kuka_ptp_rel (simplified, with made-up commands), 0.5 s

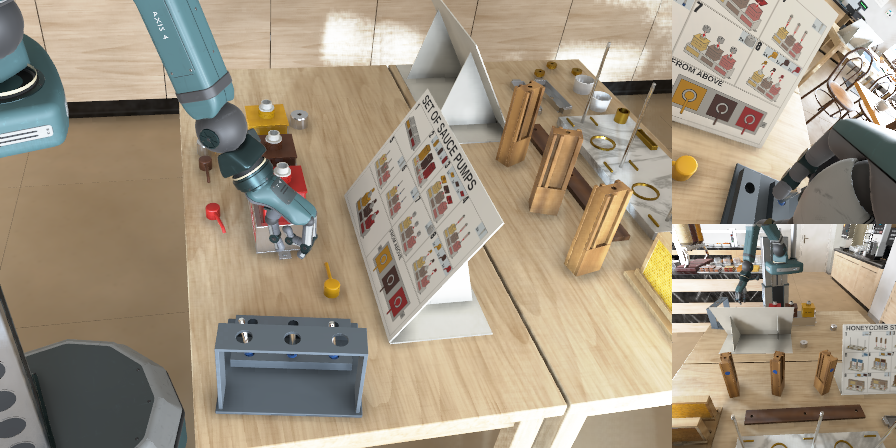R joints 50 38 119 -14 -1, 408 -392 964, -1 0 -100, 65 -76 -1, 12, tips 16 28 125, 15 66 126, 7 44 74. Torso joints 759. Base. Camera 23 -1144 1723, 41 65 -64, 88 -48 7

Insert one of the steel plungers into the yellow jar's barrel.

PTP_REL {A1 7.70, A2 9.88, A3 -11.22, A4 1.24, A5 1.47}
